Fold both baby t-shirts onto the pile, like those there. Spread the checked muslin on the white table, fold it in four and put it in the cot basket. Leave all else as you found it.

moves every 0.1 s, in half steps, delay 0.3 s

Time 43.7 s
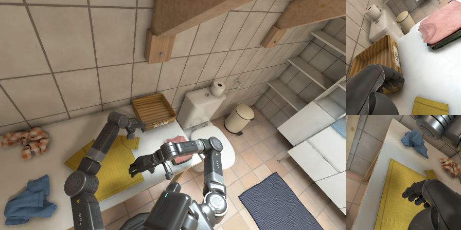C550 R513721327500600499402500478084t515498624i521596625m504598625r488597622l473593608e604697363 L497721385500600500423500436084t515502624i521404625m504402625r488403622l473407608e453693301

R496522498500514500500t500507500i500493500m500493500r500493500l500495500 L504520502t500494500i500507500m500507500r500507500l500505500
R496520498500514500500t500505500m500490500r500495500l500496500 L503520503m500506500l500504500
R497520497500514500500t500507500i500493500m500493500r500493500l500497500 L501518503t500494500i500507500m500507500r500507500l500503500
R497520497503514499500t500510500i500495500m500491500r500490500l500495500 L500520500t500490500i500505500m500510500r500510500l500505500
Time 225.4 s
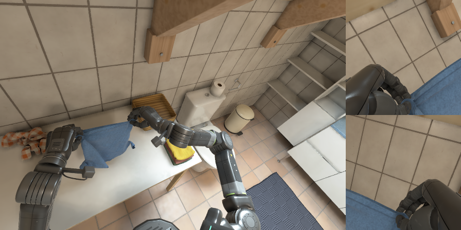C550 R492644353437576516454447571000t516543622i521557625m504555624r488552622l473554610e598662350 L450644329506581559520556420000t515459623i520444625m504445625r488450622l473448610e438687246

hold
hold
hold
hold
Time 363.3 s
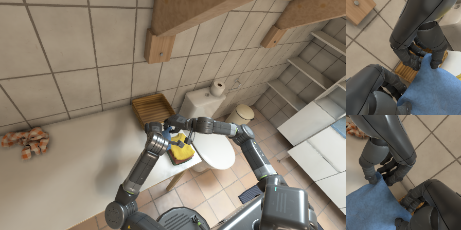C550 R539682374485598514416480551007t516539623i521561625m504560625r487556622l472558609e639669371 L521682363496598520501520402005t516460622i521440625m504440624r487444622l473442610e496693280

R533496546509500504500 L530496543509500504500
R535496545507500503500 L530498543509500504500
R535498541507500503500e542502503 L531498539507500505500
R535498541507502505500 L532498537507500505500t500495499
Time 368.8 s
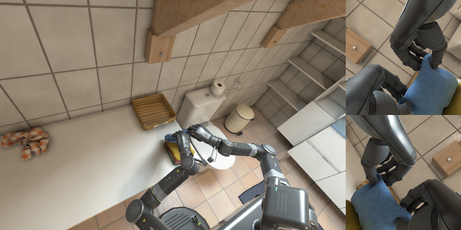C550 R576704385464578551426443534007t516539623i521561625m504560625r487556622l472558609e689695362 L558704375474578557492557419003t516460623i521441626m504442625r487448622l472446609e515717282

R512516477506500502500m500497499 L510518476506500502500
R511518479506500502500 L510518476506500502500
R511518479506500502500 L509518478505500504500
R510518480506500502500r500499500 L509518480505500504500
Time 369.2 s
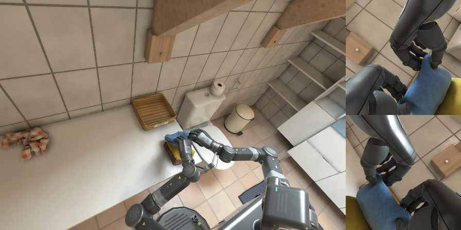C550 R579708381462575554427440532006t516539623i521561625m504560625r487556622l472558609e692698359 L560708370472575561490561421003t516460623i521441626m504442625r487448622l472446609e515720277

R510518480507500503500i500493498 L508518482506500502500
R508518482 L508518482506500502500
R507518483505500504500 L507518483506500502500
R506518485505500504500 L507520483506500502500
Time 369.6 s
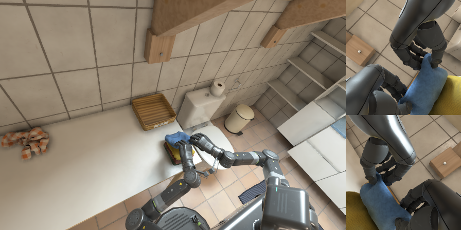C550 R581712377460572557428437530006t516539623i521561625m504560625r487556622l472558609e695701356 L562712366471572563489563423003t516460623i521441626m504442625r487448622l472446609e516724273

R508520486506502502500 L506520485506500502500e501508483
R505518487506500502500 L505518487505500504500
R505518487506500502500 L503518488
R505518489504500502500 L503518488504500502500
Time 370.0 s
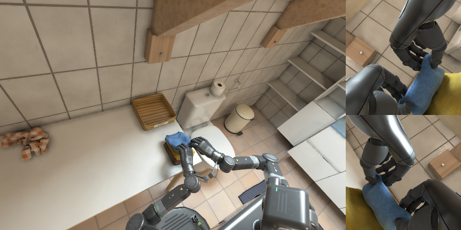C550 R583716373459568560430434527006t516539623i521561625m504560625r487555622l472558609e698706351 L564717363469568566488566426003t516460623i521441626m504442625r487448622l472446609e517728267

R505516489504500502500 L505516489506500502500
R504516491504500502500 L504516491
R502510494 L500510494502500501500
hold
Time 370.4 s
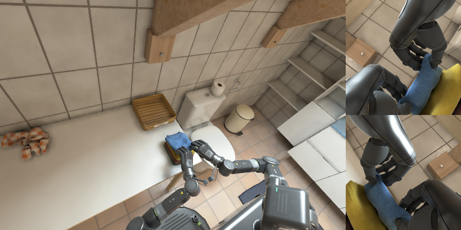C550 R584720372458566562431432525006t516539623i521561625m504560625r487555622l472558609e699708349 L565720361468566568486568428003t516460623i521441626m504442625r487448622l472446609e517729265

hold
hold
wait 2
R502502496502500501500 L500502496502500501500
R502504494504500502500e504500495 L502504494504500502500
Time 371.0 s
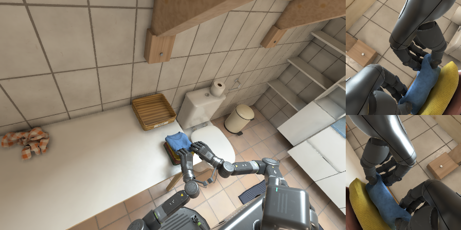C550 R584722371457565563431431524006t516539623i521561625m504560625r487555622l472558609e700709347 L566722360468565569486569429003t516460623i521441626m504442625r487448622l472446609e518731263

R502508494506500502500e505502493 L503508493506500502500
R504506495506500502500t501507498e505504493 L503508493506500502500
R502508494503500503500e506506492 L500508494504500502500
R502506494503500503500t500506498 L500506494504500502500
R502502496504500502500t500503499i500494499l500499500 Lt500495498i500507498m500502499r500498500l500498500
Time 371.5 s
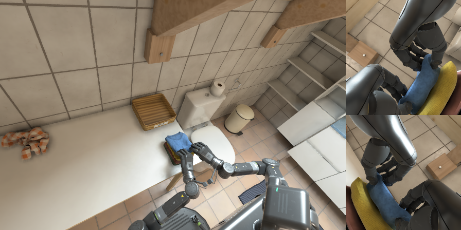C550 R585723370457563564432430523006t516539623i521561625m504560625r487555622l472558609e701709346 L566723360467563570485570430003t516460623i521441626m504442625r487448622l472446609e518731261

Rt500501500i500495499m500498500 Lt499502500i500502499m500500499r500494500l500494500
Rt500501500i500496499m500499500 Lt499506501i500499499m500498500r500492500
Rt499500500r500499500 Lt499507501m500497500r500493500l500494500
Lt499506501l500496500
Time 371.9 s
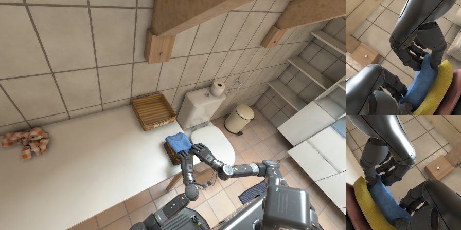C550 R585724369455561566434428521006t516539623i521561625m504560625r487555622l472557609e702711345 L567724359466561572484572432003t516460623i521441626m504442625r487448622l472446609e519732259

Rt499500500i499498500 Lt499505500i500498500m500497500r500497500l500495500
Rt500499500i499499500m501500500r500501500l500501501 Lt500502500
R501498498t500497501i500501500m500502500r500505500l500505501 L501496498t500501500
Rt500496501i500502500m500503500r500508500l500507500
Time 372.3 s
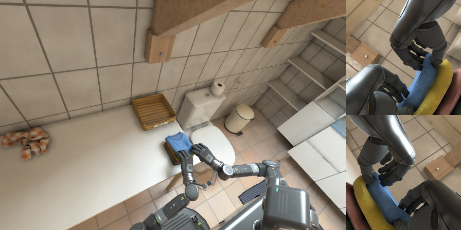C550 R585724370456560566433428521008t515537623i522560625m504559625r487555622l472557609e702710345 L567724359466561572484572432012t515467624i521440625m504439625r487439622l472438609e519732259

Rt500496500i500502500l500507500
Rl501504500
Rt500498500i500502500m500502500r500503500l501503500 Lt500502500i500498500m500498500r500497500l500498500
R499498497t500498500i500502500m500502500l500502500
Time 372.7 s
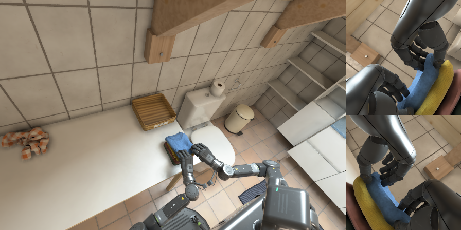C550 R586724369456560566433428521013t515533624i521561625m504561625r487559622l472561609e702710345 L567724359466561572484572432016t515469624i521438625m504438625r487438622l472435610e519732259

Rt500497500i500503500m500503500r500503500l500503500 L499498497t500503500i500497500m500497500r500497500l500497500
R500496496t500497500i500503500m500503500r500503500l500503500 L500498496i500497500r500498500
L500498496t500503500i500497500m500497500r500497500l500497500
R502498496t500497500i500503500m500503500r500503500l500503500 L500498496t500503500i500497500m500497500r500497500l500497500
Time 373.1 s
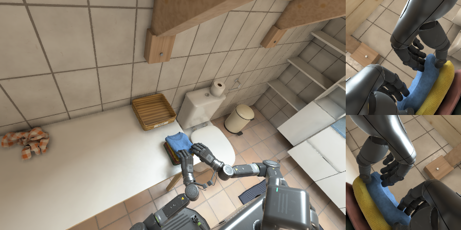C550 R586724369456560566433428521019t515530624i521564626m504564625r487564622l472566609e702710345 L567724359466561572484572432019t515471624i521436625m504436625r487435622l472433610e519732259

R502498496 L500498496
R502496496t500496500i500504500m500504500r500504500l500504500 L500498496t500503500i500497500m500497500r500497500l500497500
R502496496 L500496496
R502498494 L500496494t500502500
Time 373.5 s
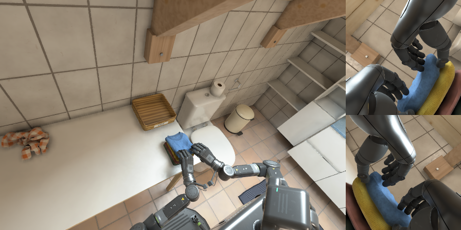C550 R586724369456560566433428521025t515527624i521567626m504567625r487568622l472570609e702710344 L567724358466561572484572432026t515474624i521433625m504432625r487432622l472430610e519732259

R503498493 L502498490i500499500m500499500
R505496489498500499500t500499500 L505498489t500501500
R505496487 L505496487498500499500
R505496487498500499500 L505496487
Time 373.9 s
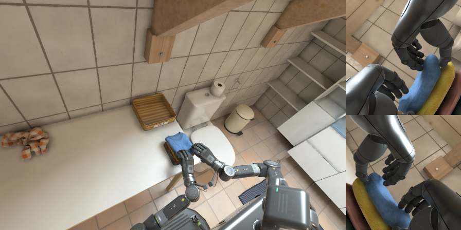C550 R587723368456560566433428521032t515524624i521570626m504571625r487571622l472573609e703710344 L567723357466561572484572432031t515476624i521430625m504430625r487429622l472427610e519732259

R506498485498500499500r500501500l500501500 L506498485498500499500t500501500i500499500m500499500r500499500l500499500
R509498484 L507498483498500499500
R509498484498500499500 L508496482
R510496482496500498500 L508496482498500499500e501502498
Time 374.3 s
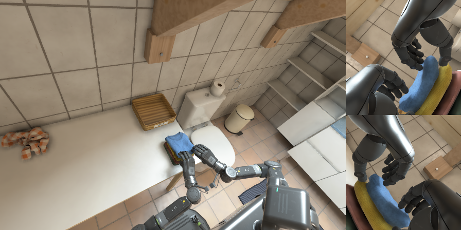C550 R588723366456561565433429522032t515523624i521571626m504571625r487571622l472573609e704710343 L569723354466561571484571431032t515477624i521430625m504430625r487429622l472427610e519733258

R509496484 L507498483496500498500e500502500
R505498489 L502498490
hold
hold
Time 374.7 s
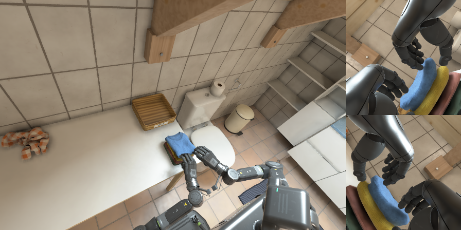C550 R591723362456563564433430523032t515523624i521571626m504571625r487572622l472574609e706709342 L571723350467563570485570430033t515477624i521429625m504429625r487428622l472427610e520734257

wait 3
R496498498 L496500498
R494500498
R496500498
R498500499501500498500 L498498499
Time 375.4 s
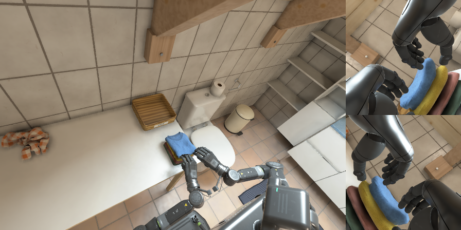C550 R591723361456563564433430523032t515523624i521571626m504571625r487572622l472574609e706709342 L571723350467564570485569430033t515477624i521429625m504429625r487428622l472427610e520734257

hold
R496498498 L496498498
R485494494496500498500 L489494495497498497500
R475492487493502497500 L480490491493498495500
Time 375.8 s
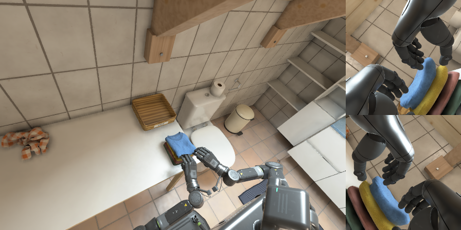C550 R591723361457563564432430523032t515523624i521571626m504571625r487572622l472574609e706709342 L571723350467564570485569430033t515477624i521429625m504429625r487428622l472427610e520734257

R468490484489504495500 L472486488492498494500
R464488483487504495500 L467484486490498494500
R462484482488504493500e435524525 L464482487488498493500
R463482480488504493500 L462480488486498492500
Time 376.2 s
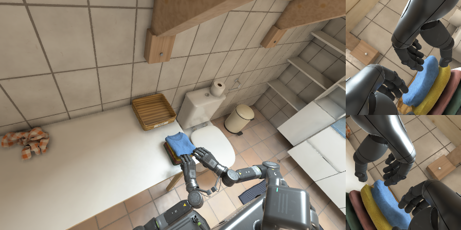C550 R588722359458566562431432526032t515523624i521571626m504571625r487572622l472574609e702712343 L568722349468566568487568428033t515477624i521429625m504429625r487428622l472427610e519734256

R464480483486504492500 L459478489484496491500e469474507
R465478485483504493500 L455478488484496491500e467472506
R470476488483504493500 L453476489484496491500e466472503
R476476490484504491500 L453476489484496491500e466470503
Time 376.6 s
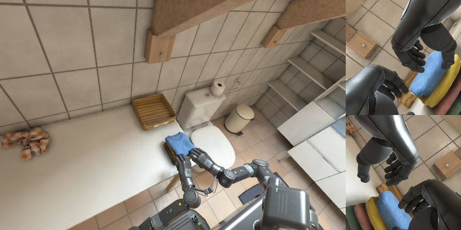C550 R580720356463573557429438534032t515523624i521571626m504571625r487572622l472574609e689717347 L561718346471574561492561422034t515477624i521429625m504429625r487428622l472427610e514730256

R477470497484504491500 L449470492484498491500e464464502
R479466504482504492500 L445470496484498491500e461462499
R478462510482506492500 L440468503484496491500
R480462517482506490500 L436466508484496491500
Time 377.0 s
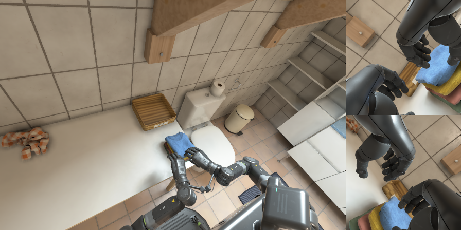C550 R574715353469582549427447543032t515523624i521571626m504571625r487572622l472574609e674719351 L551714343474582551498552415034t515477624i521429625m504429625r487428622l472427610e507724256

R482464523482504490500 L433464511484496491500
R488466528485504494500 L434464512487498490500
R502468538489504495500 L436468512487498490500
R515472547491502496500 L439472511486496492500
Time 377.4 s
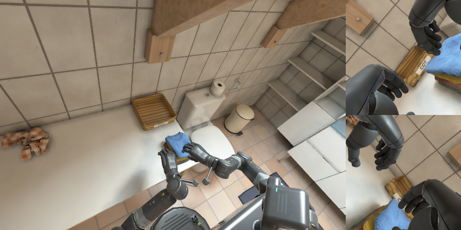C550 R570708356476589539426458552032t515523624i521571626m504571625r487572622l472574609e661716356 L539708344479589541503542409034t515477624i521429625m504429625r487428622l472427610e499716256

R525476554491502496500 L443474511486496492500
R531480554493502497500 L445478507488498493500
R534482547494502498500 L449482502490498494500
R534486538494502498500 L454484500489498495500
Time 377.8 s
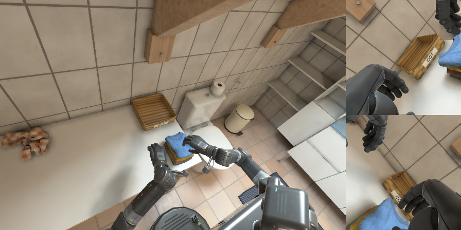C550 R571703364481593531425465557032t515523624i521571626m504571625r487572622l472574609e658711360 L525702346484594531507532406034t515477624i521429625m504429625r487428622l472427610e493708256

R535490534494502498500 L456482501491498496500
R534494532496502498500 L458486502492498494500
R534494527496502498500 L461488501492498494500
R535494525 L465490501491498496500
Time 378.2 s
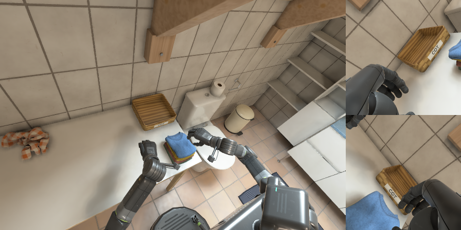C550 R578700374483595526425470560032t515523624i521571626m504571625r487572622l472574609e667707362 L514699347489597522510523403034t515477624i521429625m504429625r487428622l472427610e490702256

R534496523498500499500 L470490500493498497500
R533498520498500499500 L472492499495498496500
R530496517 L475494498495498496500
R525496513498502499500 L478496500494500498500
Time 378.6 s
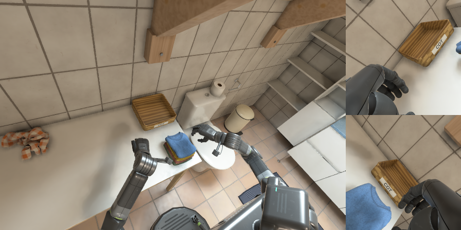C550 R584699379484596525426472561032t515523624i521571626m504571625r487572622l472574609e673706362 L507697347492598517512517402034t515477624i521429625m504429625r487428622l472427610e489699256

R515498506 L489496500496500498500
R506498502
L501498498
hold
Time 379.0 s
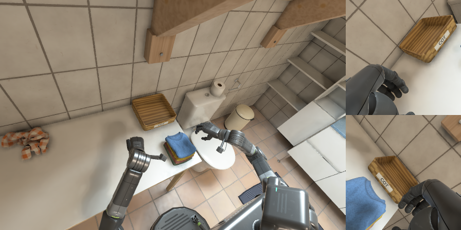C550 R590699383485596523426473562032t515523624i521571626m504571625r487572622l472574609e679704361 L502696347494599513513513402034t515477624i521429625m504429625r487428622l472427610e488697256

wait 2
R503498497
L503498497
hold
R503498499
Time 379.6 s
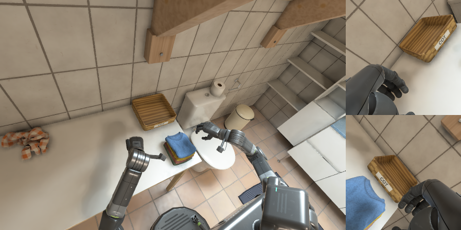C550 R590699383485596523426474562032t515523624i521571626m504571625r487572622l472574609e679704361 L502696347495599513513513402034t515477624i521429625m504429625r487428622l472427610e488697256

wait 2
B501502500
B504508500
B509518500
B514528500
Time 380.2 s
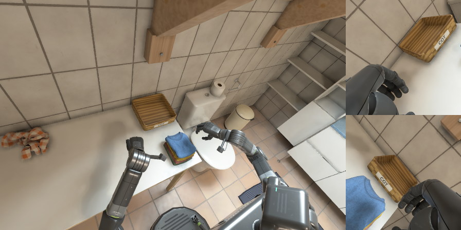C550 R590699383485596523426474562032t515523624i521571626m504571625r487572622l472574609e680704361 L502696347495599513513513402034t515477624i521429625m504429625r487428622l472427610e488697256

L490502498 B518537500
B521544500
B525551500
B528556500
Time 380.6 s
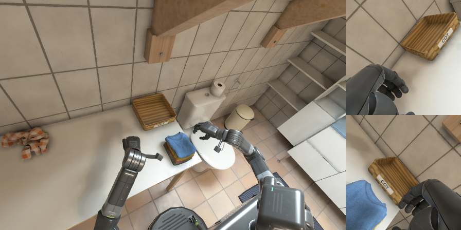C550 R584699382485596523426473562032t515523624i521571626m504571625r487572622l472574609e672704360 L496696346494599513513513402034t515477624i521429625m504429625r487428622l472427610e480697256

B530560501
B530563501
B531564500
B531563500
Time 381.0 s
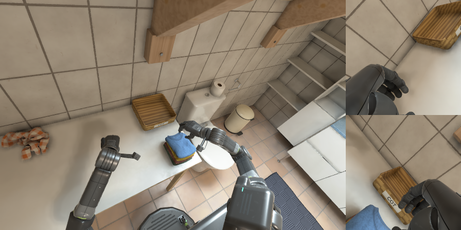C550 R561699381485596523426473562032t515523624i521571626m504571625r487572622l472574609e650704359 L472696345494599513513513402034t515477624i521429625m504429625r487428622l472427610e458697254

B530561500
B528557501
B525552500
B522546500
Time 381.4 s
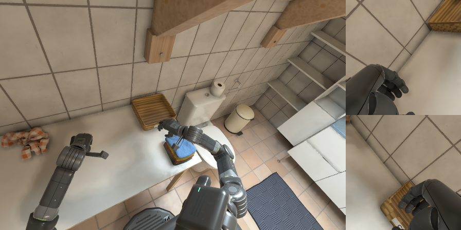C550 R531699379485596523426474562032t515523624i521571626m504571625r487572622l472574609e620704357 L442696343495599513513513402034t515477624i521429625m504429625r487428622l472427610e428697253

B519538500
B515529501
B510520500
B505510500
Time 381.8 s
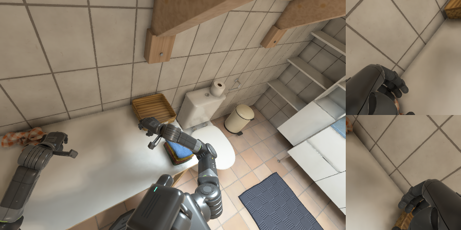C550 R506699378485596523426474562032t515523624i521571626m504571625r487572622l472574609e596704356 L417697341495599513513513402034t515477624i521429625m504429625r487428622l472427610e404697251

R507498499500500500500
hold
hold
hold
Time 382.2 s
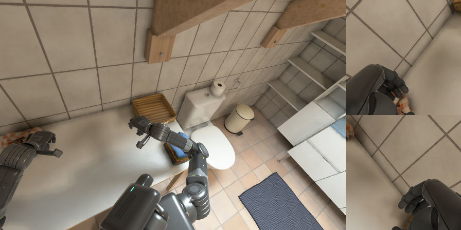C550 R495699377485596523426474562032t515523624i521571626m504571625r487572622l472574609e586704355 L407696341495599513513513402034t515477624i521429625m504429625r487428622l472427610e393697251

R498498499 Lt500501500r500499500l500499500
L498504499500494500500
L499506497501486498500i500499500m500499500
L494510498501480498500
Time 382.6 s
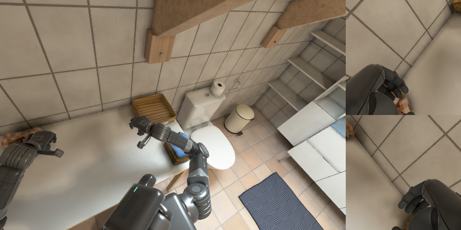C550 R496699377485596523426474562032t515523624i521571626m504571625r487572622l472574609e585704355 L408696341494599513513513402034t515477624i521429625m504429625r487428622l472427610e394697250

L493514497503478499500t501502500i500498500m500498500r500499500l500498500
L490518498503474499500
L490518498501472498500i500498500m500498500r500498500
L490518498501470498500t500501500
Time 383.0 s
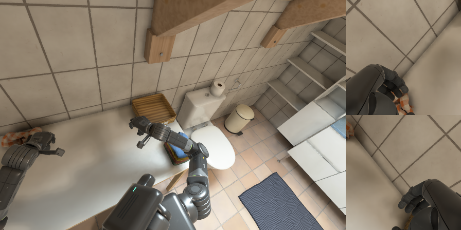C550 R496699377485596523426474562032t515523624i521571626m504571625r487572622l472574609e586704355 L407698341495599512522513403035t514478624i521428625m504428625r487427622l472426610e394698250

L488520497501470498500t500502500r500498499l501498500
L488520497502470496500i500499500m500499500
L488520497502470496500t500502500i500499500m500499500r500498500
L490520498503470499500i500499500
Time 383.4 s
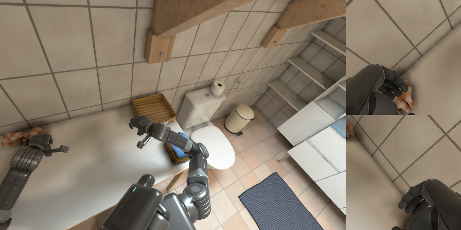C550 R496699377485596523426474562032t515523624i521571626m504571625r487572622l472574609e586704355 L404702341493599512540514410039t515480624i521426625m504426625r487426622l472424610e395700250

L490520498501470498500t500501500i500498500m500499500l500499500
L490518498501472498500t500501500
R501498498 L490516498501476498500t500501500m500498500r500499500l500498500
L493514497501480498500m500499500
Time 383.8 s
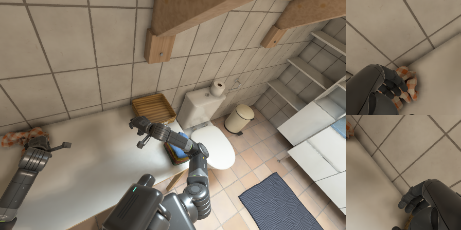C550 R496699377485596523426474562032t515523624i521571626m504571625r487572622l472574609e586704355 L402707340493599512559514421042t515482624i521425625m504425625r487424622l473422610e397703251

L494510498501482498500
L496504498
hold
L501498498
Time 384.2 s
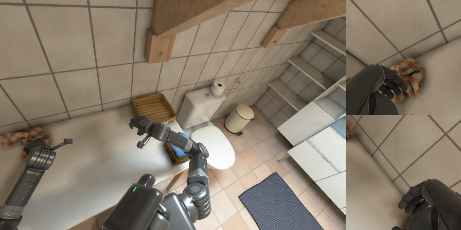C550 R496699377485596523426474562032t515523624i521571626m504571625r487572622l472574609e586704355 L399711340493599512573513433044t515483624i521423625m504423625r487423622l473421610e399705253

hold
Lt500501500i500499500m500499500
L499498502497506501500
L496498505495514502500t500502500r500499500l500499500
L495498507493518501500
L495498507491520501500i500499500m500499500r500498500l500498500
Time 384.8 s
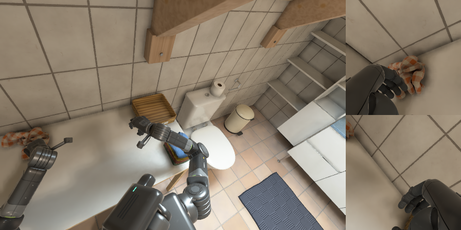C550 R496699377485596523426474562032t515523624i521571626m504571625r487572622l472574609e586704355 L399712340493599511576513436045t515483624i521423625m504423625r487423622l473420610e399706254

L495498507489522500500t500501500
L492498508489524500500t500502500i500498500m500498500r500498500
L492498510488528502500
L492498510488528502500t500502500i500498500m500498500r500498500l500498500
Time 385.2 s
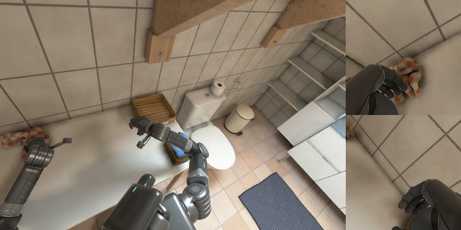C550 R496699377485596523426474562032t515523624i521571626m504571625r487572622l472574609e586704355 L398712342493600506566509426047t515484624i521422625m504422625r487421622l473419610e398704254

L492498510488530502500
L491500511487530501500t500502500i500498500m500498500r500498500l500498500
L489500511487532501500
L490500513487532501500t500502500i500498500m500498500r500498500l500498500
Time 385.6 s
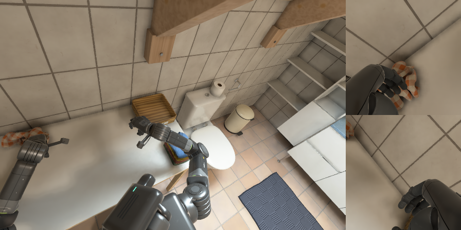C550 R496699377485596523426474562032t515523624i521571626m504571625r487572622l472574609e586704355 L396712344493600499550502414051t515486624i521420625m504420625r487419622l473417610e397701255

L490500513487532501500
L490502513487534501500t500502500i500498500m500498500r500498500
L488502512487534501500l500499500
L488502512485534500500t500502500i500498500m500498500r500498500l500499500
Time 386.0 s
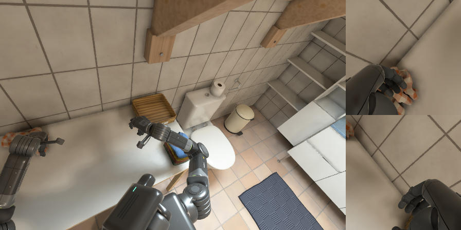C550 R496699377485596523426474562032t515523624i521571626m504571625r487572622l472574609e586704355 L394712346491599491532495405054t515488624i521419625m504418625r487418622l473415610e396698257

L488502512484536502500t500502500l500498500
L488504512486536503500i500498500m500498500r500498500
L488504512490534504500
L488506512491534507500
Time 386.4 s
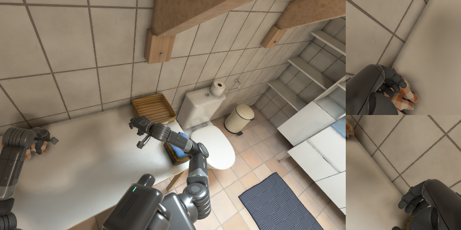C550 R496699377485596523426474562032t515523624i521571626m504571625r487572622l472574609e586704355 L391713349487598482505483402059t515490624i521416625m504416625r487415622l472413610e397693264

L488508512492536510500
L486512512494536510500l500499500
L488516512495534511500
L486520512495534513500l500501500
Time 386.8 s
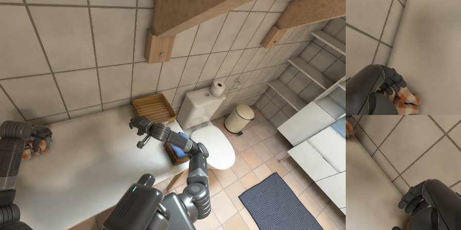C550 R496699377485596523426474562032t515523624i521571626m504571625r487572622l472574609e586704355 L388715351480596478484475405061t514491624i522415625m503415625r487414622l472412610e398690268

L486520512495536513500l500501500
L486522512494536510500
L485524509494536510500l500500499
L488526508494536510500l500500499
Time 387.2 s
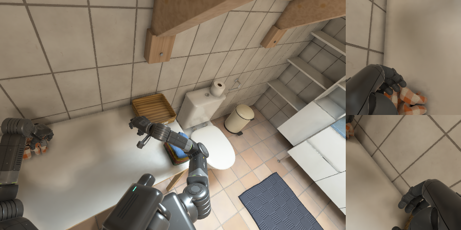C550 R496699377485596523426474562032t515523624i521571626m504571625r487572622l472574609e586704355 L385718354467592480463468413061t515491624i522415625m503415625r487414622l473412610e399689272

L491524507495536511500l499496499
L492524503495534511500
L493524501496528509500
L496522500497522507500l500499499
